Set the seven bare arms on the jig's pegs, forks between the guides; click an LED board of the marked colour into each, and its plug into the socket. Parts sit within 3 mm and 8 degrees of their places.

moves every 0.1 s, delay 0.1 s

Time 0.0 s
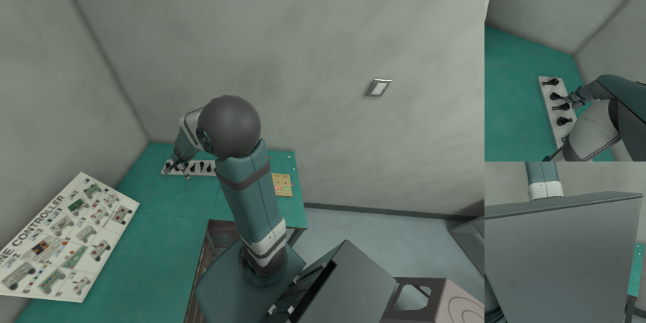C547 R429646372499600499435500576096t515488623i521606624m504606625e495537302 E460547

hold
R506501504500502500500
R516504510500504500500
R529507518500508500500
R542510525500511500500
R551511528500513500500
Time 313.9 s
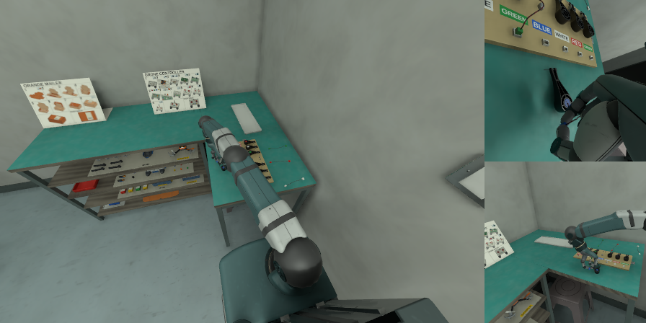C549 R462678402471595490578517440000t518536606i519554608m506544563e495606344 E486549

R494509507505499503500
R495509505505499503500
R495509504504500502500
R495508505504500502500
R495510505504500502500
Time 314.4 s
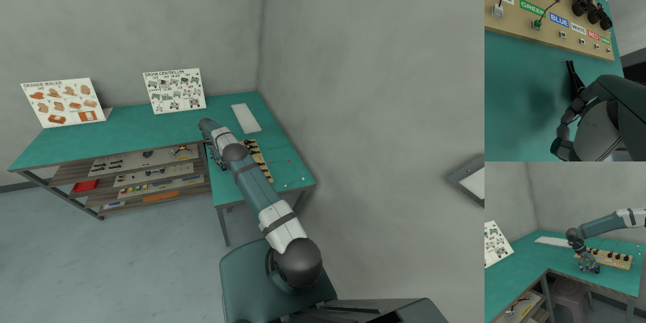C549 R459682405466594499577527443000t518536606i519554608m506544563e494604344 E486549

R496509504504500502500
hold
hold
hold
hold
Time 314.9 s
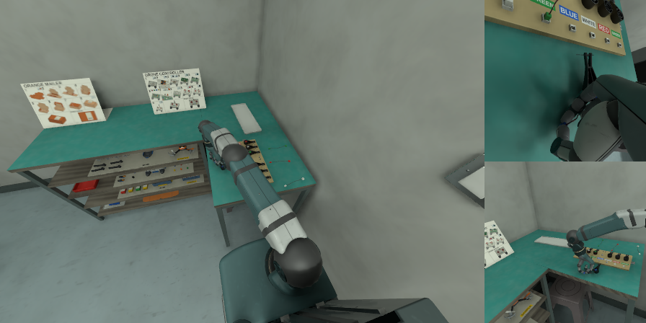C549 R457685407464593503577531444000t518536606i519554608m506544563e494603344 E486549

R500500500
hold
hold
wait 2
Rt501504498i501496497m500500501
Rt500499500i500502499m500499505
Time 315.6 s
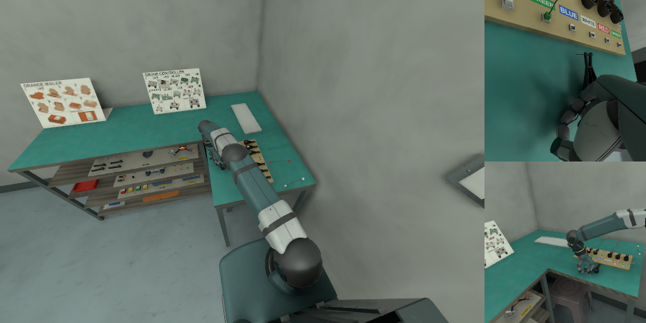C549 R457685407464593503577531444000t518536606i519554608m506544563e494603343 E486549

Rt500495502i499508500m500497507
Rt500493502i499509500m500499506
Rt500494501i499509500
Rt500497499i499507500m500500502
Ri499506501m500500502
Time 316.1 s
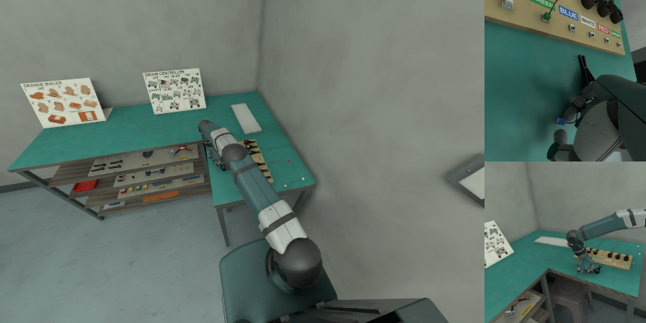C549 R457685407464593503577531444007t518530607i518563607m506543570e494603343 E486549

Rm500500502
R501502500m500501503
R501503501
hold
R501501501
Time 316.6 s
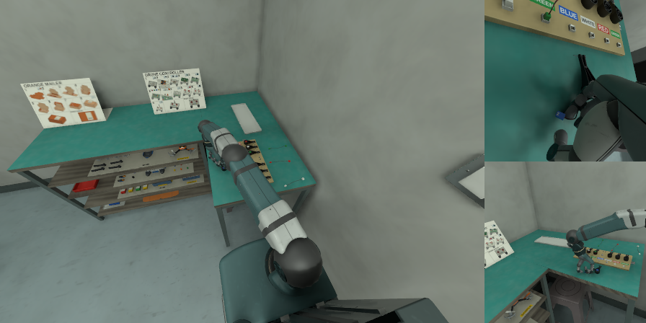C549 R457685407464593503577531444009t518530606i518565607m506543574e494603344 E486549

R501498501i500502501
R501493500i500501502
R501487500
R500482500i500498500
R500479501i500497499
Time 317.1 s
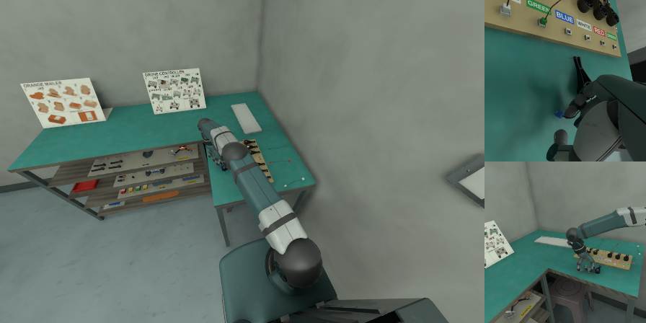C549 R457681407464593503577531444010t518529606i517567609m506543574e494601343 E486549

R500477500
R500479500
R500484500
R500491500
hold
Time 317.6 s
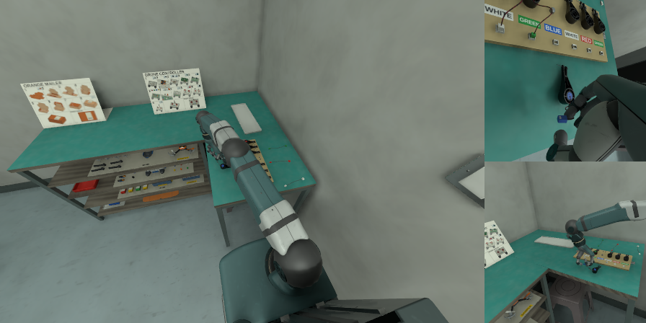C549 R457671407464593503577532444009t518529606i518564608m506543574e495595342 E486549

hold
hold
hold
hold
hold
